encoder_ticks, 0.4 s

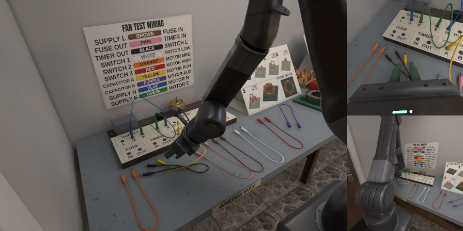R joints -17 41 109 146 13 25, 508 227 896, 58 32 -75, 47 -88 0, 24. Torso joints 480. Base. Camera 29 431 1335, 78 -38 -49, -48 -88 -9
1851,2514,3290,3714,2200,2330,24,480,0,0,2048

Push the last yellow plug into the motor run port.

1865,2613,3226,3671,2288,2307,20,480,0,0,2048
